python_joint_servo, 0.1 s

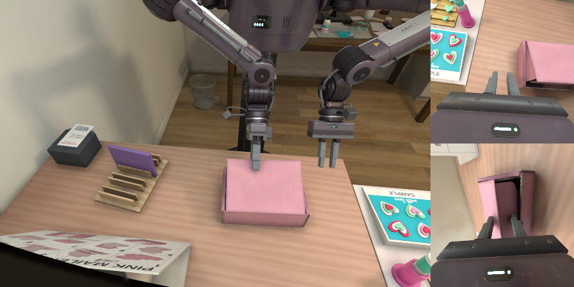R joints 103 11 -127 109 -54 -40 91, 517 -29 963, 66 4 -75, -75 -3 -67, 38. L joints 100 47 -122 122 -53 -42 -21, 501 175 974, 60 2 -80, 5 -100 1, 20. Torso joints 806. Base. Camera 970 -85 1498, -70 -9 -71, -11 99 -2
right.servo_j([1.798, 0.200, -2.213, 1.899, -0.946, -0.699, 1.592])
right.gripper.move(0.038)
left.servo_j([1.744, 0.816, -2.123, 2.123, -0.917, -0.731, -0.373])
left.gripper.move(0.020)
torso.move(0.806)
base.move(0.000, 0.000, 0.000)

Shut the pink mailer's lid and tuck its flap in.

right.servo_j([1.750, 0.167, -2.256, 1.905, -0.935, -0.848, 1.636])
left.servo_j([1.783, 0.793, -2.066, 1.988, -1.015, -0.463, -0.404])
